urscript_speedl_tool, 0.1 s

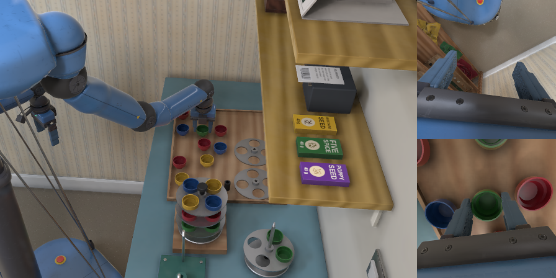R 31 1206 1464, 2 98 21, 100 -1 -5, 49. L -551 1179 1357, 1 100 0, -70 0 72, 94. Base. Camera 2085, 3 65 76, 100 -5 0

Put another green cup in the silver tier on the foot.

speedl(in_tool([0.008, 0.000, -0.032, 0.00, 0.00, 0.00]), a=5) # right
rq_move(141) # right
speedl(in_tool([0.000, 0.000, 0.000, 0.00, 0.00, 0.00]), a=5) # left
rq_move(0) # left
set_base([0.000, 0.000, 0.00])
